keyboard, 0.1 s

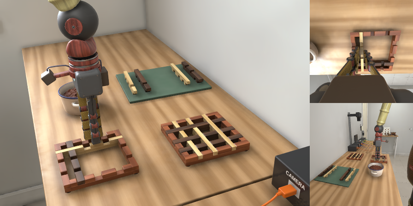R -170 475 739, -1 100 1, 36 2 -93, 15. Base. Camera 524, -2 47 88, 100 5 0

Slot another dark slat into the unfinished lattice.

> d8 r8 w13 q3 z8
